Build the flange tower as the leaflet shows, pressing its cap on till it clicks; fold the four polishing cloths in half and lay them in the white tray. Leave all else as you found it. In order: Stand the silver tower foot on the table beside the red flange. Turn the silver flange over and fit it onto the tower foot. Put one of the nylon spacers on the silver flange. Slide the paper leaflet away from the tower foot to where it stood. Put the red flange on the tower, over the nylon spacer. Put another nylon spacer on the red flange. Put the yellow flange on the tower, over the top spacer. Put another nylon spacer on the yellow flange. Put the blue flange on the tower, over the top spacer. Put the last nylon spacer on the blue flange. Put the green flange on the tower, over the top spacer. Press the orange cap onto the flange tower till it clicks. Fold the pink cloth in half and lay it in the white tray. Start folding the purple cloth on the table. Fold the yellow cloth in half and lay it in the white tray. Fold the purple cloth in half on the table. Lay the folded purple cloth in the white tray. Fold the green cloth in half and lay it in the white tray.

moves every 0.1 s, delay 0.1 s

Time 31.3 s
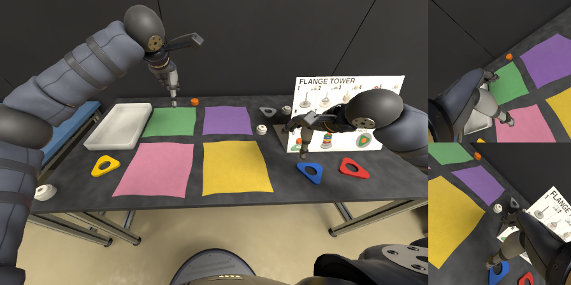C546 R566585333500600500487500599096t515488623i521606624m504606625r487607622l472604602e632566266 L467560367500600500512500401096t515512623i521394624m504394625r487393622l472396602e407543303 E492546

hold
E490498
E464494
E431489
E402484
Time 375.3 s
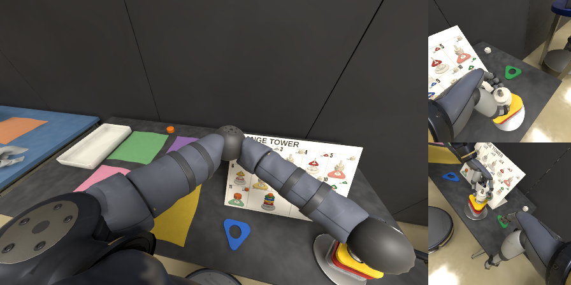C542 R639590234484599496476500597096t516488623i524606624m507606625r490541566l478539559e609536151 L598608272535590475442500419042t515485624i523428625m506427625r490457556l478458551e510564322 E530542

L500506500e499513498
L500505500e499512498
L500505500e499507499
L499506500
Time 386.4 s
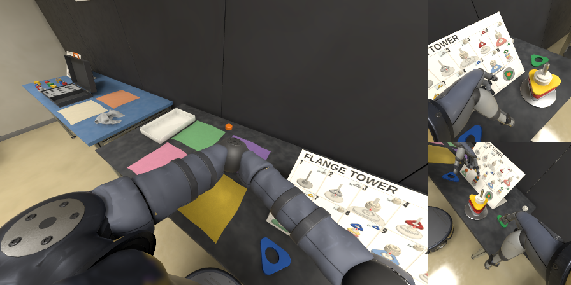C542 R632590171483599503519500598096t516488623i524606624m507606625r490541566l478539559e564525129 L583606249522593470421500439071t515512623i515395624m506457575r490460566l478461559e512571318 E530542

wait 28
R507502508500503501500e506507499 L496501502500499500500
R515504517501506501500e514515498 L493503504
R524506526501508502500e523521499 L490505507500498500500
R529508532501510502500e528516503 L487506509500497500500
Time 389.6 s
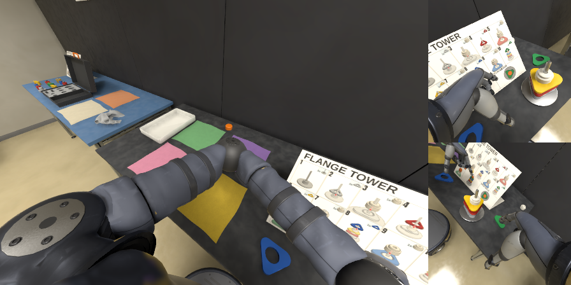C542 R637591176482598505525500597096t516488623i524606624m507606625r490541566l478539559e567529129 L582607250523593470421500438071t515512623i515395624m506457575r490460566l478461559e511572319 E530542

R531508536501511502500 L486506509500497500500
R531507536501511502500 L486506509501497501500
R531508535501512502500 L485506509501497501500
R531509534501512502500 L485506509
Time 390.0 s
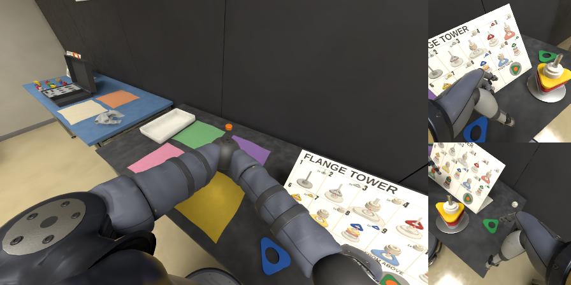C542 R650595191479597510540500592096t516488623i524606624m507606625r490541566l478539559e581533132 L576610254524593472424500435071t515512623i515395624m506457575r490460566l478461559e507573322 E530542

R531508535501511501500 L486506508500498500500e488511506
R531508535502511501500 L486506509500497500500e488518502
R531508535502512502500 L486506509500497500500e488515503
R532508534501512502500 L486506509501497500500e489506506
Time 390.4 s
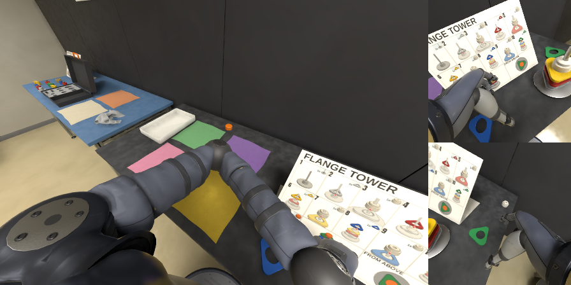C542 R664598206478596515555499584096t516488623i524606624m507606625r490541566l478539559e595534139 L569612258525593473427500432071t515512623i515395624m506457575r490460566l478461559e502578325 E530542

R532508535501512501500 L486506509501497501500e491497508
R531509535501512501500 L486506509500497501500e491496508
R528510536501512502500 L486506509500497500500e490499507
R526512537502513501500 L486505509501497500500
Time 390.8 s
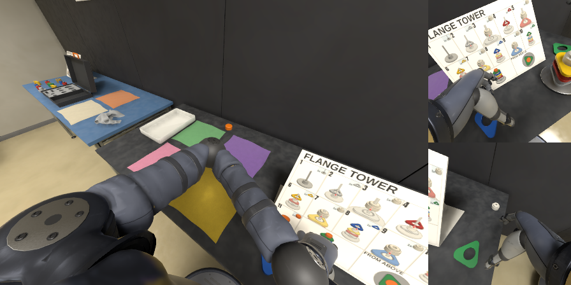C542 R678602222478595521569500573096t516488623i524606624m507606625r490541566l478539559e608538149 L563615262526593475430500429071t515512623i515395624m506457575r490460566l478461559e498579328 E530542

R523514538502514500500 L485506508501497501500
R521516538502514500500 L485506508500497501500
R520517539502514500500 L486506509500497500500
R519517539502515501500 L486506509501497500500
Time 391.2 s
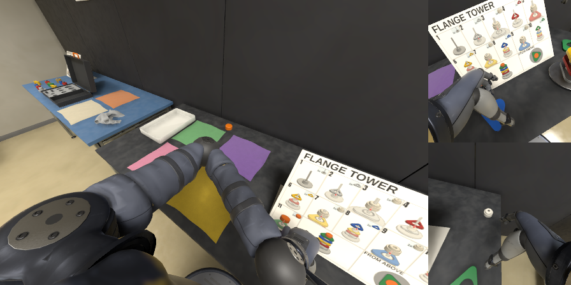C542 R688608239481594528582500558096t516488623i524606624m507606625r490541566l478539559e618545159 L557617266526594477433500425071t515512623i515395624m506457575r490460566l478461559e493580331 E530542

R519517539502515501500 L486507509
R519517539502515500500 L486507508500498500500
R520517539502515500500 L487508508500497500500e487501506
R520516539502515500500 L487509507
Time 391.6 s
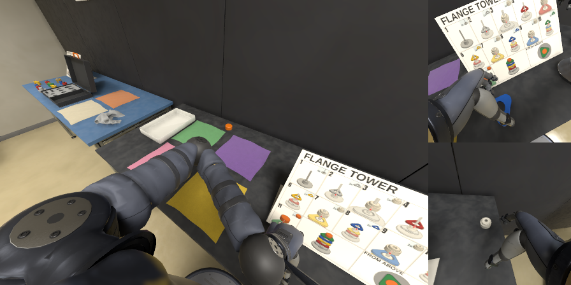C542 R697616256486593535592500538096t516488623i524606624m507606625r490541566l478539559e625558171 L551621270527594479436501423071t515512623i515395624m506457575r490460566l478461559e487582333 E530542

R520517539501515500500 L488509507
R518517538501514500500 L488510507
R514513530501511500500 L491508506
R510508519501508500500 L494506503
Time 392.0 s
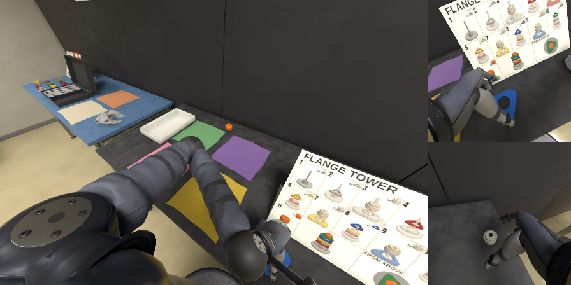C542 R705623273492591540598501519096t516488623i524606624m507606625r490541566l478539559e629571189 L546625273527594479437501422071t515512623i515395624m506457575r490460566l478461559e481583335 E530542

R505503508
R501501502 L499501499
hold
R500500500
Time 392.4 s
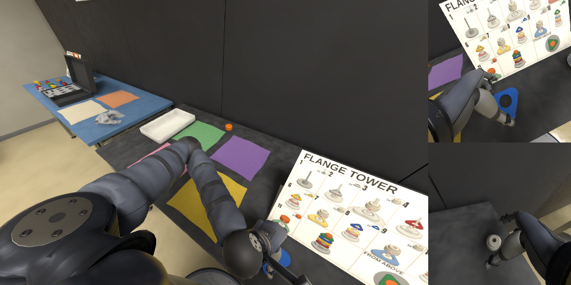C542 R707624277494591541599500514096t516488623i524606624m507606625r490541566l478539559e629574196 L545626274527594479437501422071t515512623i515395624m506457575r490460566l478461559e478584336 E530542

hold
hold
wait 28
R501505501t500502501i500496501m500498500 L499505500
R503511502t499510501i500487501m500490500 L499510500500499501500
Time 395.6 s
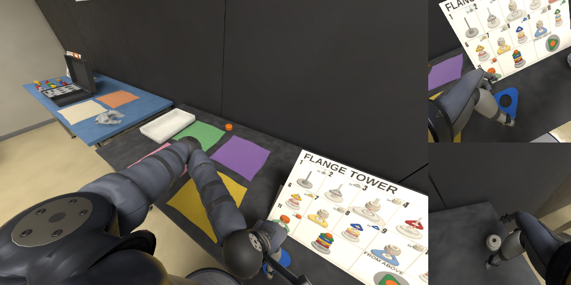C542 R707624276494591541599500514096t516488623i524606624m507606625r490541566l478539559e629574196 L545626274527594479437501422071t515512623i515395624m506457575r490460566l478461559e478584336 E530542

R504516503500501500500t499511501i500486501m500488500 L499515500
R505519503t500514501i500488500m500488500 L500517499e499506498
R504519503t500505500i500496500m500495500 L499516499
R503518503499500499500t500505500i500497500m500495500 L499514499
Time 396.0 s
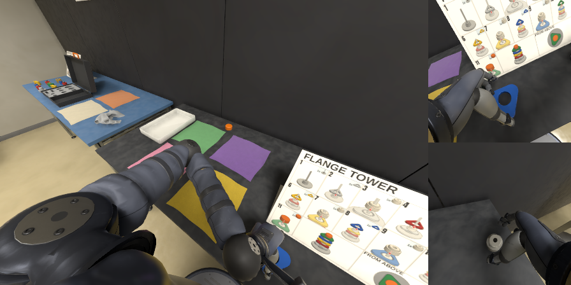C542 R709631277494591541599500513079t515499624i523591625m507595625r490541566l478539559e629577200 L545632274527594479438500422071t515512623i515395624m506457575r490460566l478461559e478587335 E530542

R502517502t500503500m500498500 L499513500
R501515500t500513500i500494500m500494499r500500498l501500499 L499511500
R500511500t500503500i500499500m500498500r500499500l501500500 L499508500
R500507500t500513500i500494500m500493500r500500498l501500499 L500504500
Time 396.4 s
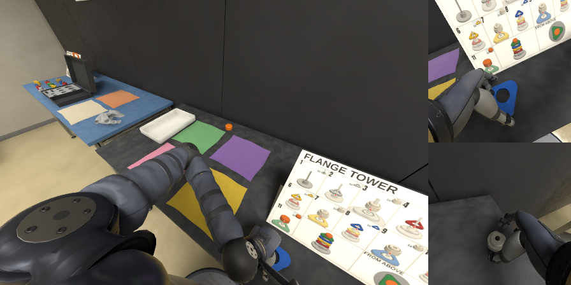C542 R710638278495592540599500513068t515506625i523588625m506590625r490541566l478539559e628580204 L545638273527594479438501422071t515512623i515395624m506457575r490460566l478461559e476589334 E530542

R500503500t500495500i500503500m500500501r500500501l500500501 L500501500
Rm500501500
hold
L500500500
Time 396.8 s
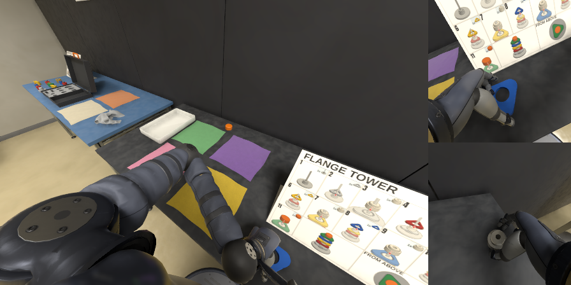C542 R710640278495592540599500513063t515509625i523587626m506587626r490540566l479539559e628581204 L545639273527594479438501422071t515512623i515395624m506457575r490460566l478461559e476590334 E530542

hold
hold
hold
R500500500
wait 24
R500501500
R500502500t500503500i500497500m500496500
Rt500504500i500496500m500495500
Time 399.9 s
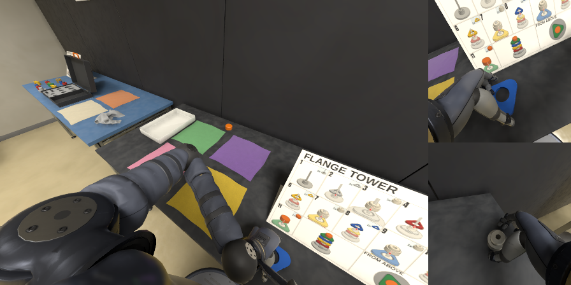C542 R710640278495592540599500513068t515505625i523589626m506588625r490540566l479539560e628581205 L545639273527594479438501422071t515512623i515395624m506457575r490460566l478461559e476590334 E530542

Rt500504500i500496500m500495500
Rt500504500i500496500m500495500
Rt500504500i500495500m500495500
Rt500504500m500495500
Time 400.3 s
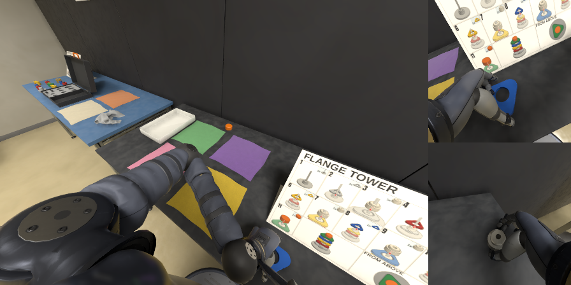C542 R710641278495592540599500513059t515509625i523584626m506583625r490540566l479539560e628581205 L545639273527594479438501422071t515512623i515395624m506457575r490460566l478461559e476590334 E530542

Rt500504500i500495500m500495500
Rt500504500i500495500m500495500
Rt500504500i500495500m500495500
Rt500504500i500495500m500495500
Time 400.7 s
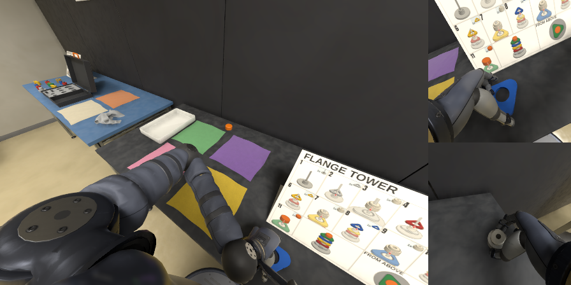C542 R710641278495592540599500513048t515514625i523578626m506577625r490540566l479539560e628581205 L545639273527594479438501422071t515512623i515395624m506457575r490460566l478461559e476590334 E530542

Rt500499500i500495500m500499500
Ri500495500
Rt500505499i500498499m500497499
Rt501514498i500497499m500494498r500500497l500500498
Rt501521497i499494499m500491498
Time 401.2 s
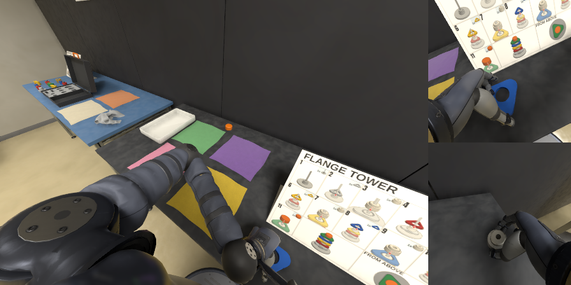C542 R710641278495592540599500513045t515513625i524573626m506574625r490540566l479539560e628581205 L545639273527594479438501422071t515512623i515395624m506457575r490460566l478461559e476590334 E530542

Rt501519497i499493499l501500497
Ri499491498m499490497r500500497l501501497
hold
Rr500500497l500500498
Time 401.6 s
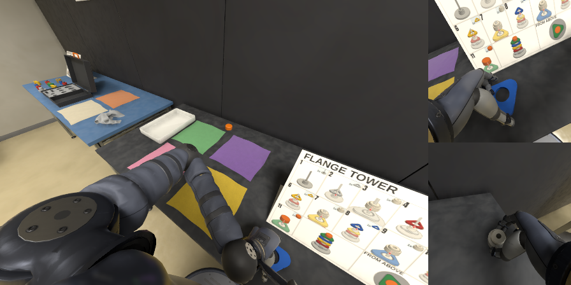C542 R710641278495592540599500513042t515516624i523574625m506574625r490540563l479540557e628581205 L545639273527594479438501422071t515512623i515395624m506457575r490460566l478461559e476590334 E530542

Rt501518497r500500497l500500498
hold
Rr500501497l500501498
hold
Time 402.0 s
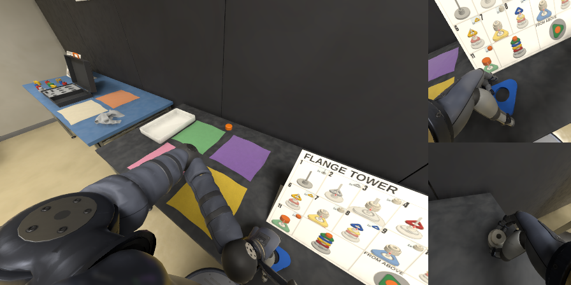C542 R710641278495592540599500513042t515516624i523573625m506574625r490540559l479540554e628581205 L545639273527594479438501422071t515512623i515395624m506457575r490460566l478461559e476590334 E530542

Rl500501498
Rr499501498
L500501500
L500503500
L500505499
L500505499
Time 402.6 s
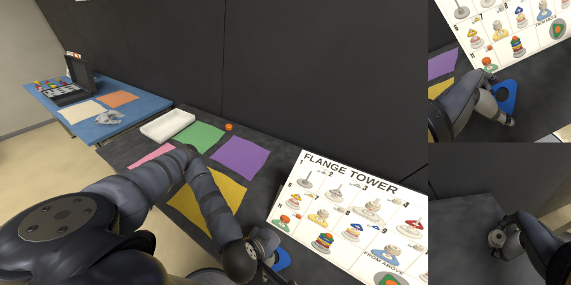C542 R710641278495592540599500513042t515516624i523573625m506574625r490542556l478541552e628581205 L545640273527594479438501422071t515512623i515395624m506457575r490460566l478461559e476590333 E530542

L500505500e501499500
L500505500
L500503500
hold
